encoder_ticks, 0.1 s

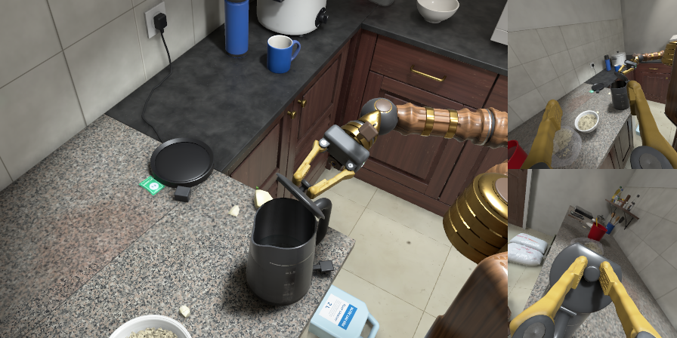R joints 105 149 73 128 -28 -52 85, 235 -444 283, 83 53 -16, 55 -80 23, 18. L joints 145 41 33 110 48 -52 64, 429 61 470, -2 -100 -7, -100 2 1, 100. Torso joints 427. Camera 460 76 921, -16 -66 -73, -98 21 2
3247,3743,2883,3508,1733,1456,3014,18,3701,2516,2426,3299,2589,1461,2780,100,427

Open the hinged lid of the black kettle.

3193,3754,2828,3474,1916,1441,2805,15,3702,2517,2425,3300,2588,1461,2780,100,428
